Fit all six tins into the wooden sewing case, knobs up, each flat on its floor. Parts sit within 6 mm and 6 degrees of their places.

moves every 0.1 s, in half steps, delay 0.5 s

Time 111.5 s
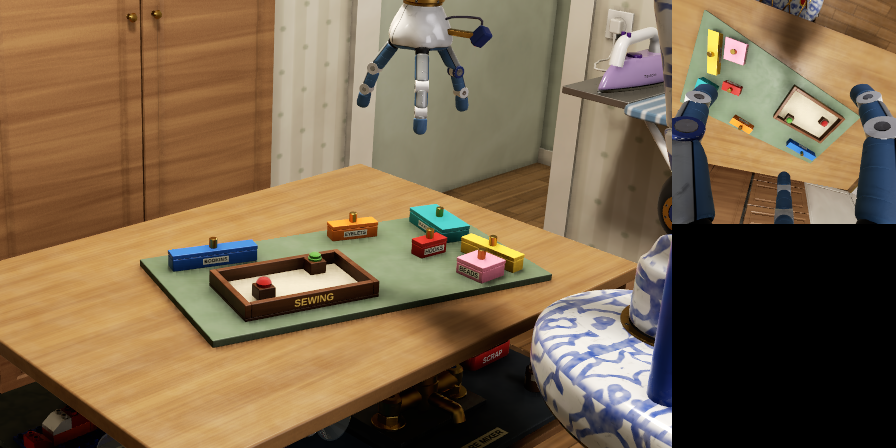C522 R531611631500600500414500449142t500418647i571541647m429541647e602542591

hold
B500503503
B500511509
B499521517
B498530525
B498537532
B498542536
B497544537
B497542536
B498538532
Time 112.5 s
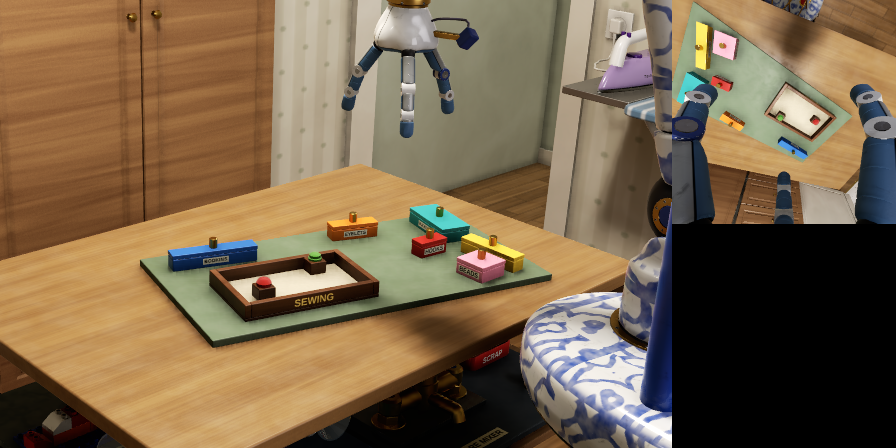C522 R524611624500600500416500446142t500418647i571541647m429541647e598542588

B499532527
B499524520
B499513511
hold
hold
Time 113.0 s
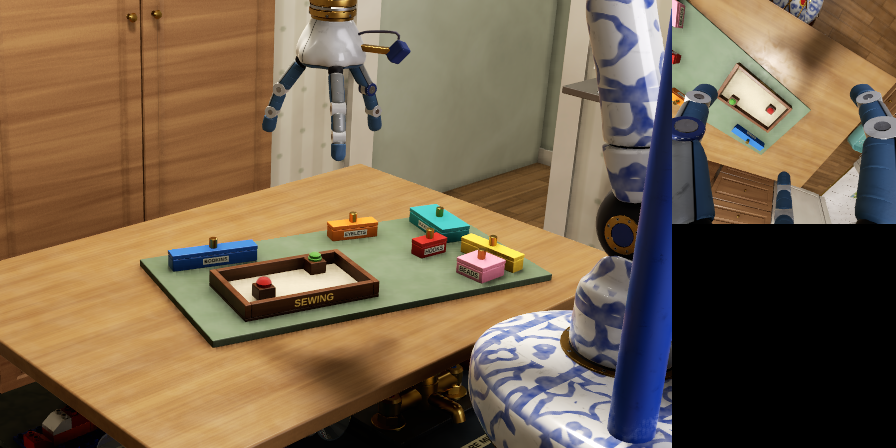C522 R498611596500600500424500435142t500418647i571541647m429541647e577542571

hold
hold
R502500501t500502500i498499500m502499500
R505502504t500508500i493496500m507496500
Rt500512500i490494500m510494500
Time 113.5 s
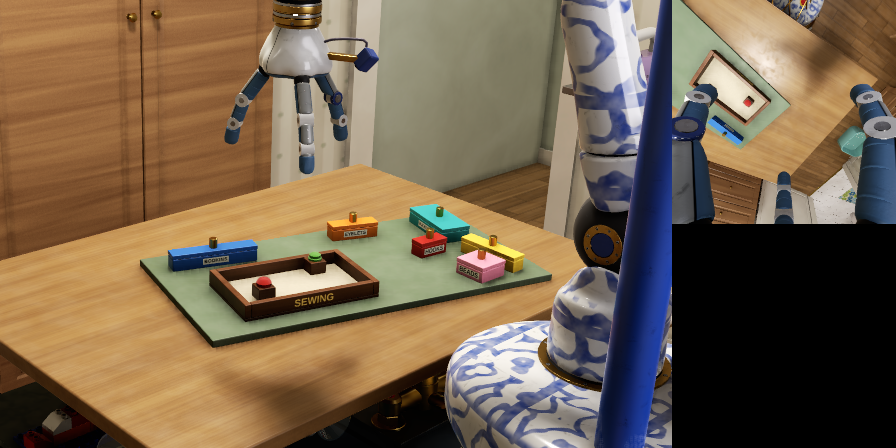C522 R490611585500600500427500432142t500418647i571541647m429541647e568542562

Rt500511500i491495500m509495500
Rt500508500i491495500m509495500
Rt500506500i491495500m509495500
Rt500505500i491495500m509495500
Rt500505500i491495500m509495500
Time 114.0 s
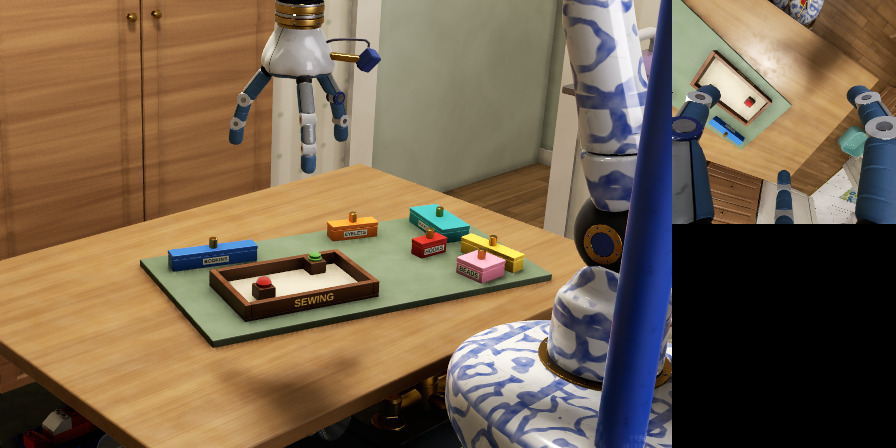C522 R490611586500600500427500432137t500423647i566538647m434538647e568542562

R503504508t500507500i491495500m509495500
R510516535500504500500t500507500i491495500m509495500
R524534576500510500500t500508500i490494500m510494500
R545556622499514502500t500508500i490494500m510494500
R576574653499518502500t500508500i490494500m510494500
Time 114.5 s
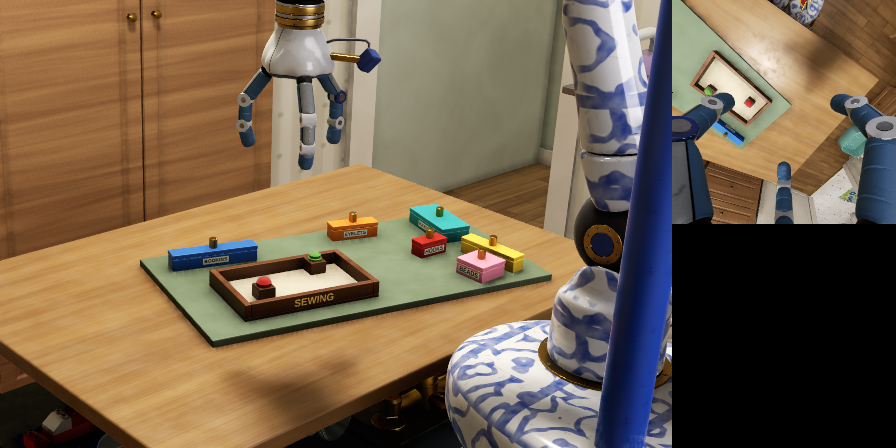C522 R490611586500600500427500432107t500436647i552530647m448530647e568542562

R610586670500520500500t500508500i490494500m510494500e517508554
R643594667503522500500t500509500i489494500m511494500e528510559
R669598653503524500500t500512500i489494500m511494500
R684594623503524500500t500512499i489493499m511493499
R679584590503522500500t500513499i490494499m510494499
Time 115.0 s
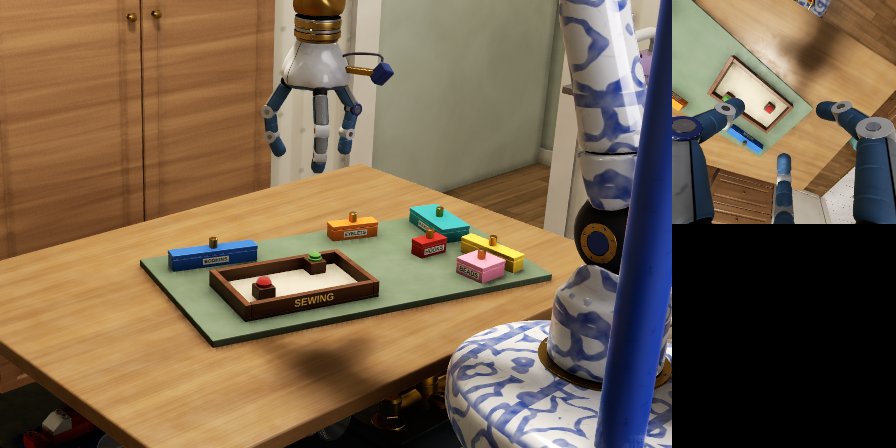C522 R498621606499600499422499438079t500447647i539522647m461522647e568543566

R659568558501518498500t500513500i495497500m505497500
R624550534503514497500t500512500i496498500m504498500e536506523
R576530516503508497500i499500500m501500500
R534512503t500505498i490494496m510494496
Rt500501500i499499500m501499500
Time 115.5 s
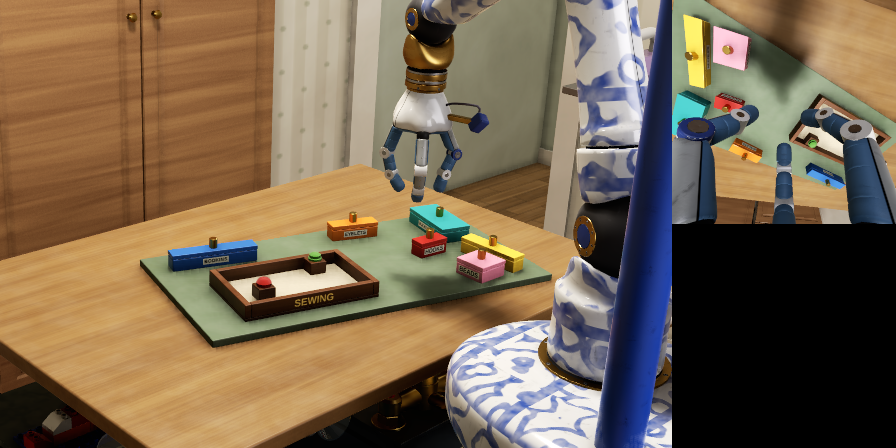C522 R540646645499600499410499455045t500463647i523513647m476513647e575546581

Rt500502499i498499499m502499499
Rt500510497i491495495m509495495
Rt500502501i502501501m498501501
R499506502t500502500i496498499m504498499
R499514502t500496502i507504503m493504503
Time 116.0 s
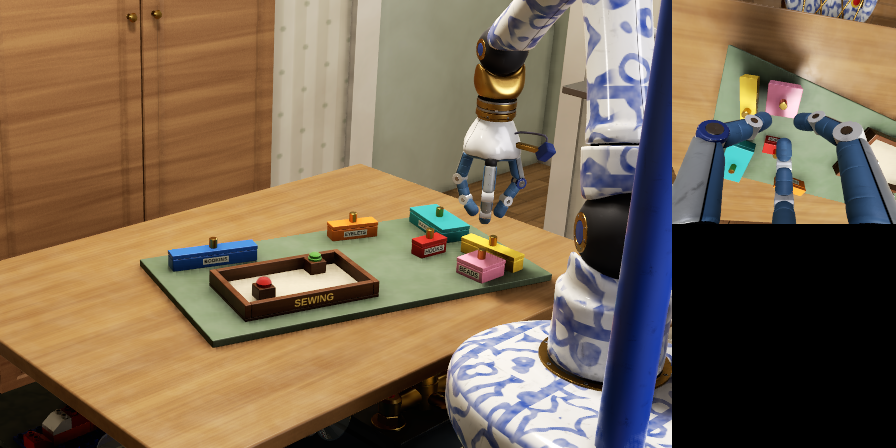C522 R564656651500600500407500463023t500477646i515509645m484509645e583547586

R500528500t500498501
R500538500i505503502
R502536501m498501501
R500528500
R500516500
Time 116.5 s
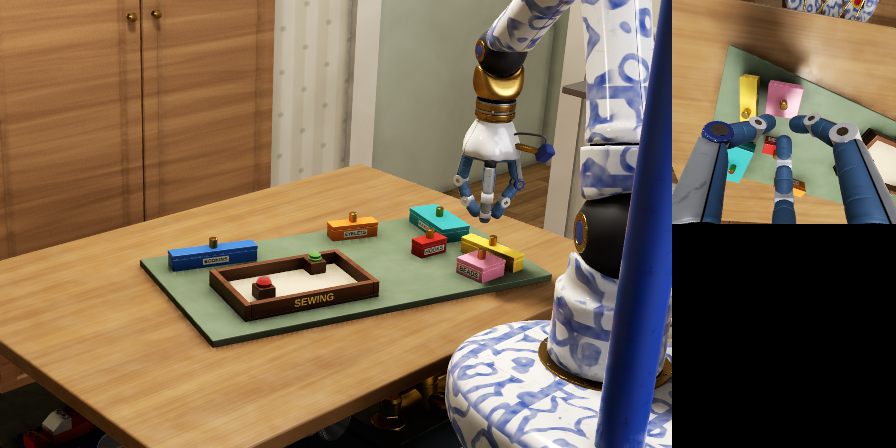C522 R563657651500600500407500463017t500481646i513507645m487507645e582547587

R500506500
hold
hold
R501510498
R501520498t500503500i498499500m502499500
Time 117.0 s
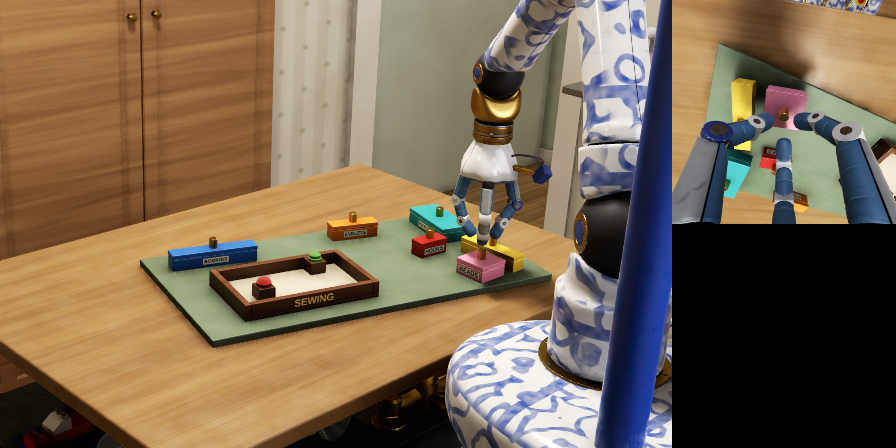C522 R563665651500600500407500463025t500479647i518510646m482510646e582550591

R501522498t500504498i496498498m504498498
R500520500t500510496i487493494m512493494
R500516500t500504500i497498500m503498500
R500510500i499499502
R500506500t500497501i503501502m497502502
Rt500502498i496497497m504498498
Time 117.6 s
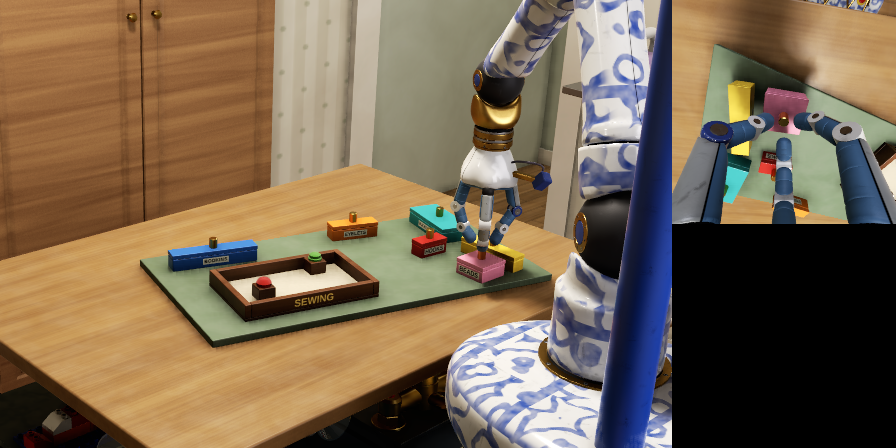C522 R564668651500600500407500463025t500480647i518510647m483510646e581551593

Rt500506497i492495495m508496496
Rt500507498i491495496m508495496
R500492500t500507498m508495497
R500480500t500507497i491495496m509495496
R500466500t500508497i490495495m510494495
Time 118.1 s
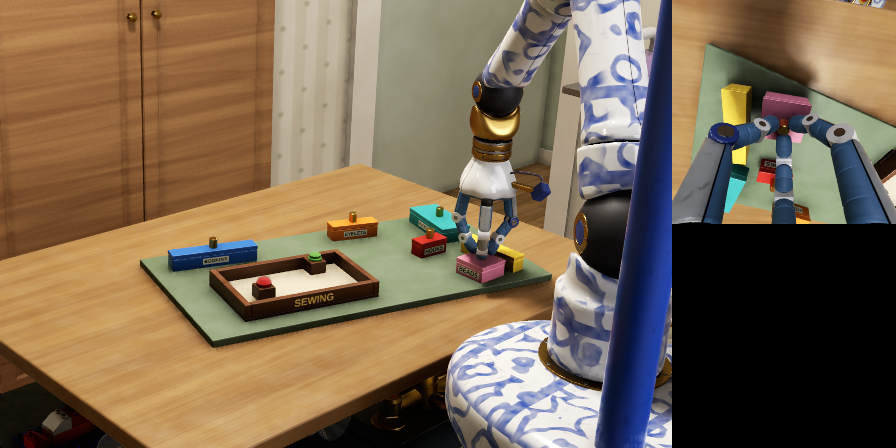C522 R564671651500600500407500463013t500485646i513507646m487507646e581552595

R500458500t500509496i489494494m511494494
R500470500t500509495i488493493m512493493
Rt500510495i487493492m513492492
R500500500500502500500t500511494i486492491m513492491
Ri485492491m514491491
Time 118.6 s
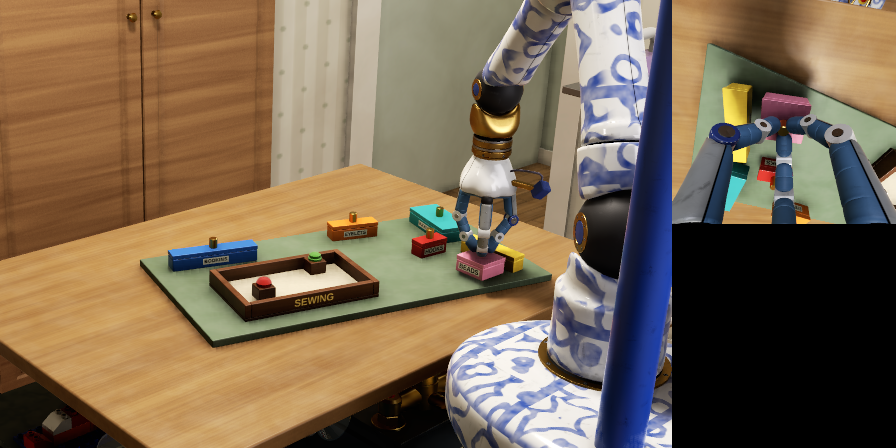C522 R564670651500600500407500463009t500487645i510506645m490506645e581551594

Rt500512493i484491490m515490490
R500496500t500513493i483491489m516490489
R491482498500504500500t500514492i483490488m517490488
R478468494500510500500i482490488m518489488
R451466486500522500500t500515492i481489487m519489487
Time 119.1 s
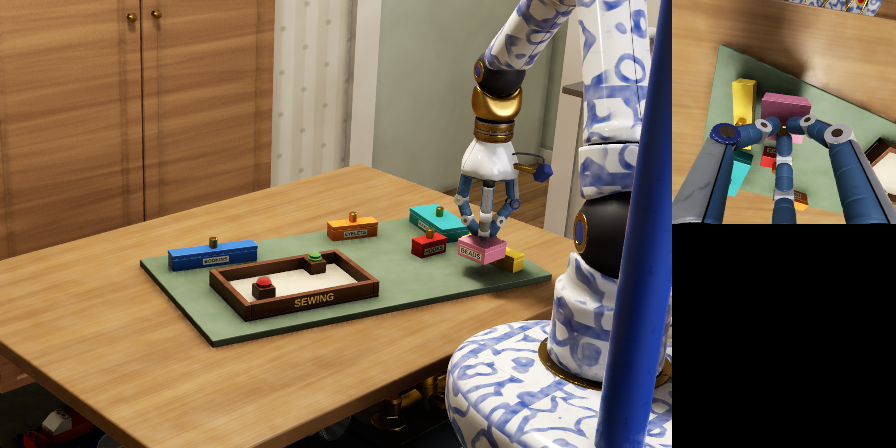C522 R564664651500600500407500464008t500488645i510505645m490506645e582549591

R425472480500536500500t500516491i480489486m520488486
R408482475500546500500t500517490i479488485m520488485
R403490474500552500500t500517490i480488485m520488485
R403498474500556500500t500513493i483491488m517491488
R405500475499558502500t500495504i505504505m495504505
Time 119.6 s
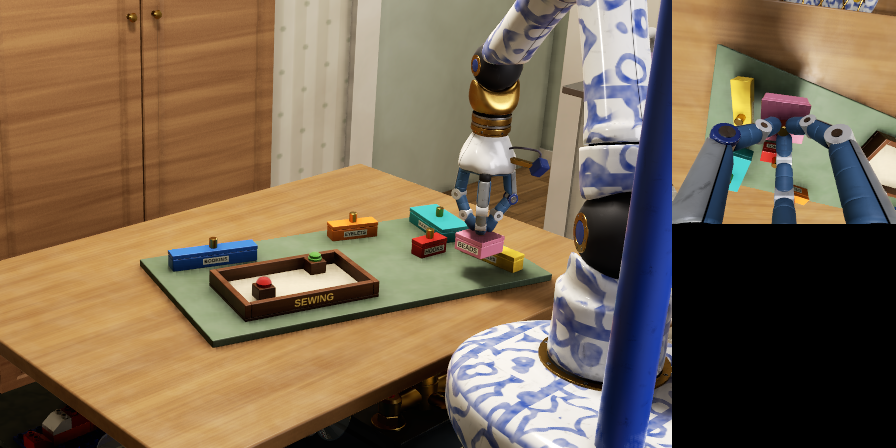C522 R561660650500600500405500467007t500488645i510505645m490506645e581548588

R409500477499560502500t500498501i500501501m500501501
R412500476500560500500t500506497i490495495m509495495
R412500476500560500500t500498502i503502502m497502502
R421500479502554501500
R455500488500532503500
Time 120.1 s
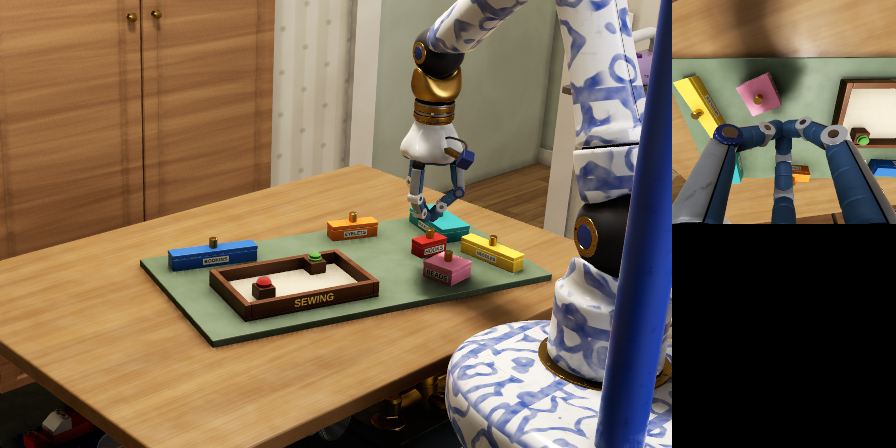C522 R538656644501600501400501510000t500493643i505502642m495503642e572548585

Rt500498500
hold
hold
hold
R517500504500502500500t500495500i505503500m495503500
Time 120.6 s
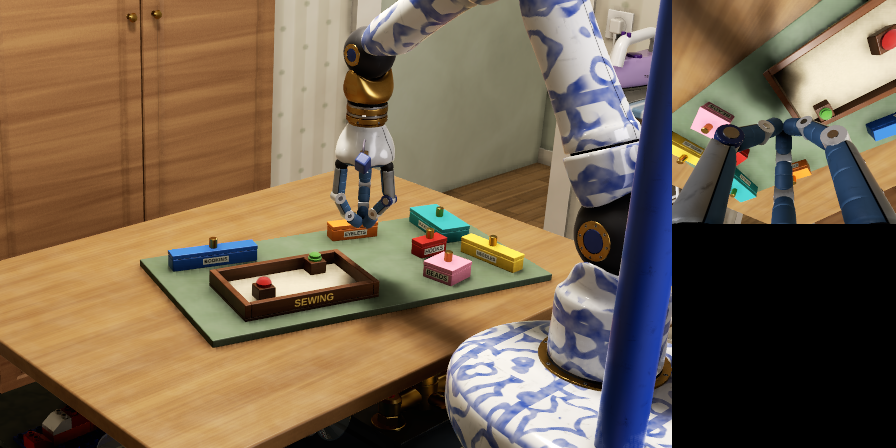C522 R514656638501600500420501560004t500489646i508504646m492505646e559552585

R536500510500504500500t500492500i508505500m492504500
R558498516500510500500m493504500
R575498520500518500500
R588500524500524500500
R591500526500528500500
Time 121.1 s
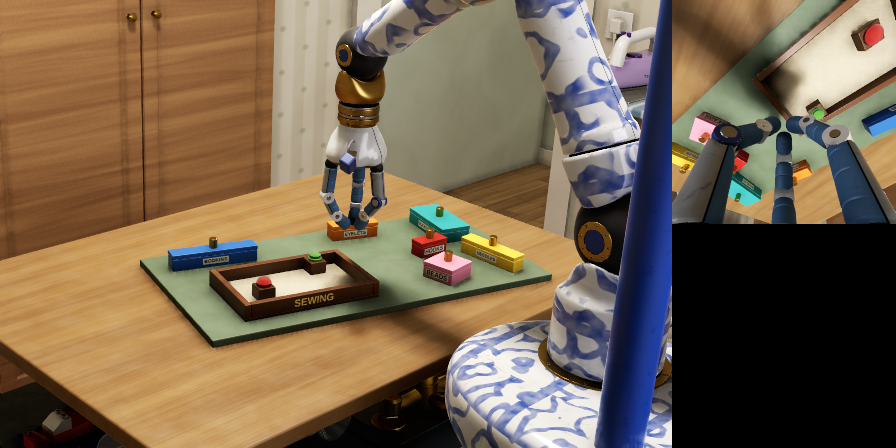C522 R512656637500600500423500564008t500487646i510506647m490506647e559552585

R590506525498528499500
R585512521498526499500
R569526518501522498500
R548536512501516498500
R526536507500510500500
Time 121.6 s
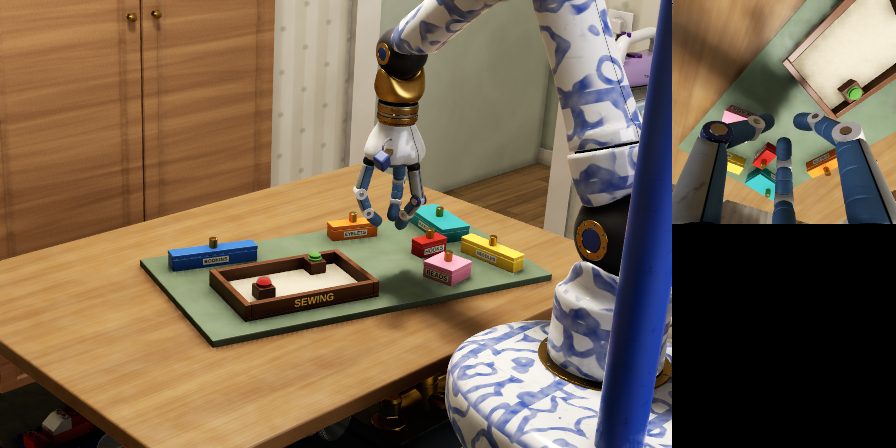C522 R529656642500600500432500573025t500480646i518510647m483510647e566549584

R510528504
R503516500
hold
hold
hold
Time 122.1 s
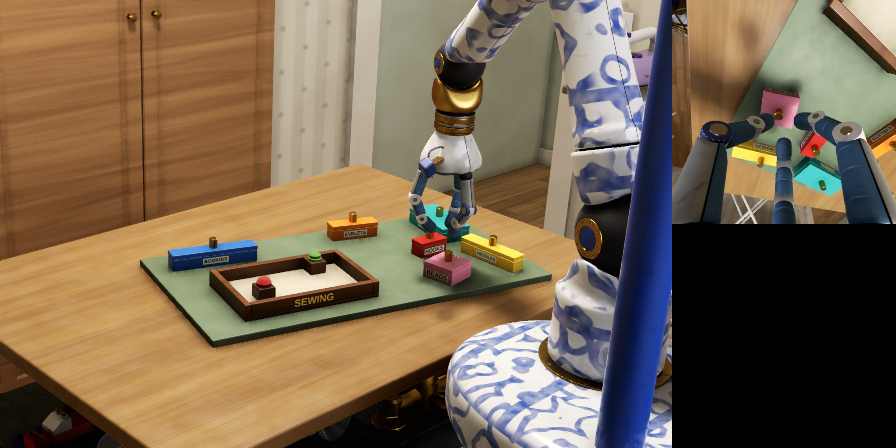C522 R549661647500600500449500586025t500479646i518510647m482510647e571549586

R500510500
R500522500t500502500i498499500m502499500
R500524500t500503499i496498498m504498498
R500520500t500509496i487493494m513493494
R500514500t500503500i497498500m503498500
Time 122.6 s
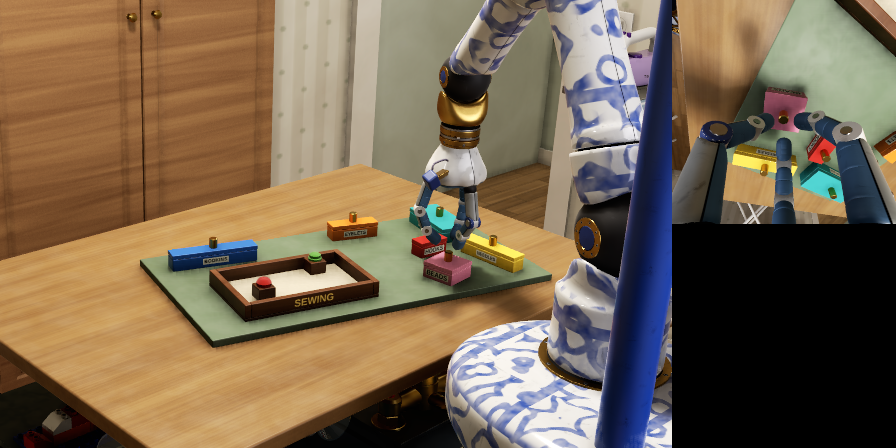C522 R550665647500600500451500587025t500479646i518510647m482510647e570550588

R500510500t500502502i499499502m501499502
R500506500t500496502i503502502m497502502
R500504500t500504498i494496497m506496497
Rt500507497i491495496m509495496
Rt500501501i500500501m500500501
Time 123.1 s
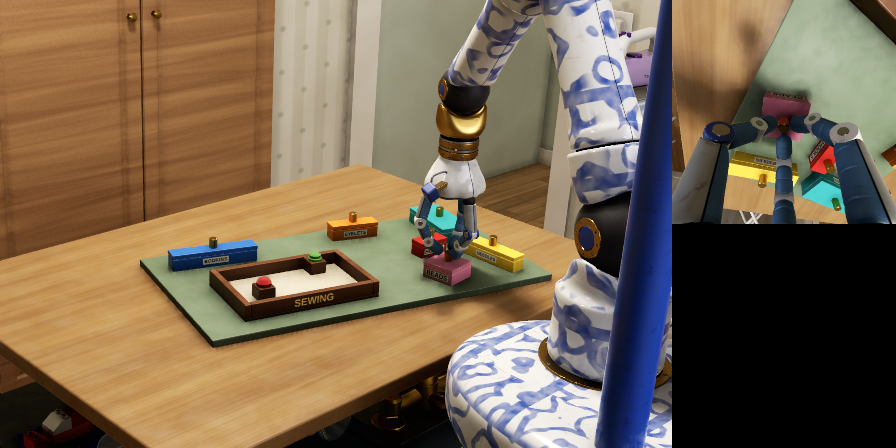C522 R550670647500600500451500587011t500485644i511507644m489506644e569551591

R500490500t500504498i494497497m506497497
R500480500t500514492i482490487m518490487
R500466500t500523485i473484477m527484477
R500458500t500520487i475486480m525485480
R500472500t500521487i474485479m525485479
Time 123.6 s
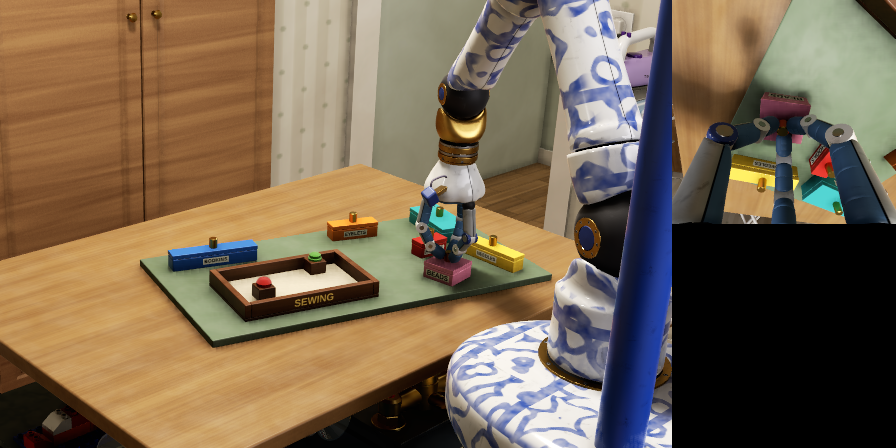C522 R550672647500600500451500587009t500486645i510506645m490506645e569552592

R500490500t500522486i473484478m526484478
Ri473484477m527484477
hold
R498498499
R487486497498502499500m527483477
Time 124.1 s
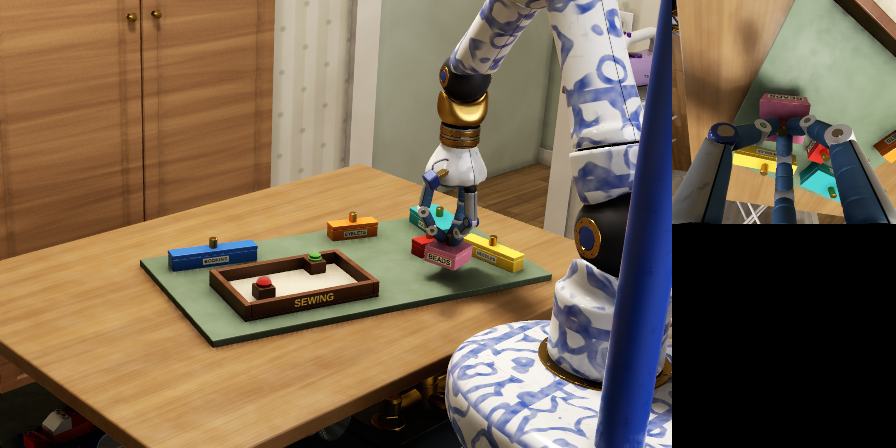C522 R550664647499600500451500587006t500487644i509505644m491505644e571550588

R471474493498504499500
R444474485500508500500
R419480477500512500500
R403488474500514500500
R399496473500516500500
R399500473500518500500
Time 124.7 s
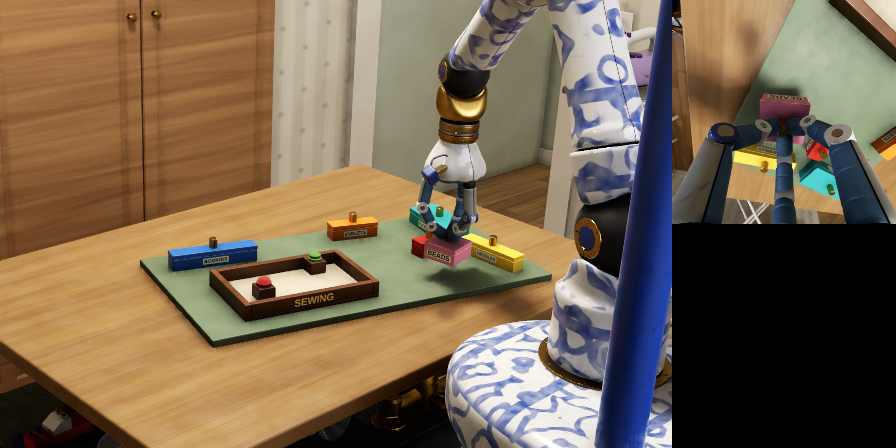C522 R549663647500600500451500587006t500487644i509505644m492505644e570549587

R399500473500520500500
R399500473500520500500
R400500474499520502500
R399500473499520502500
R400498472499518502500
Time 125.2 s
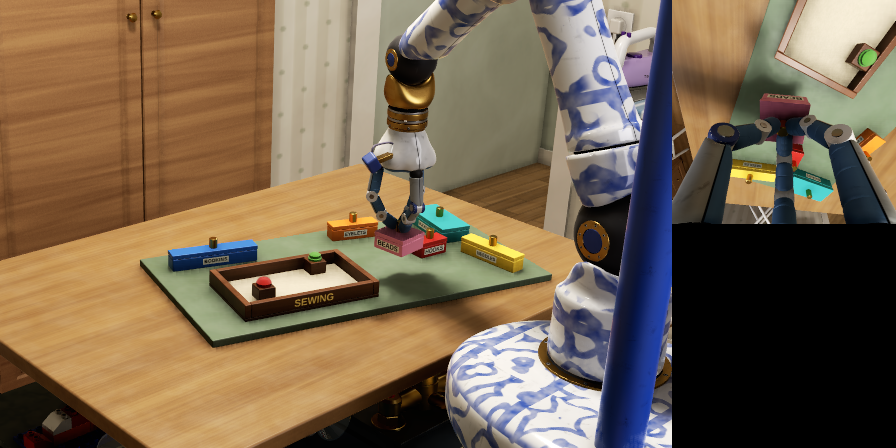C522 R527658641500600500461500592006t500487644i509505644m492505644e563550584

R400498472500518500500
R403500474500516500500
R413506478500514503500
R429514481500510503500
R455522488499506502500
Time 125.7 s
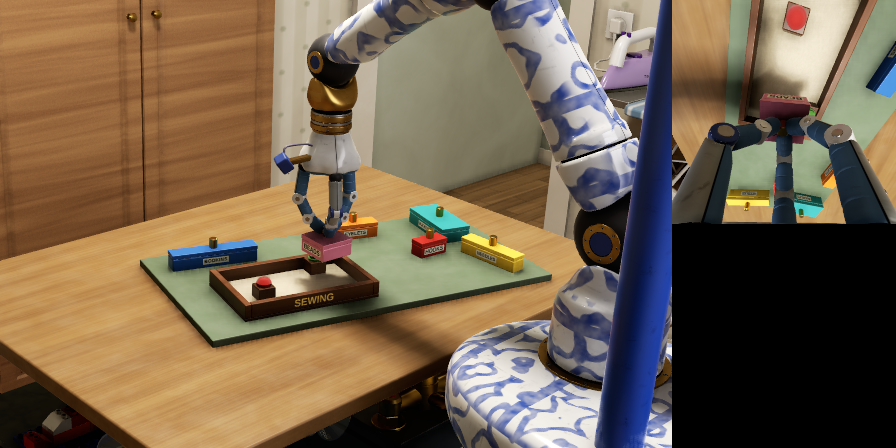C522 R500659634501600499480501598006t500487644i509505644m492505644e549556584

R480526496
R494516500502502501500
hold
hold
hold
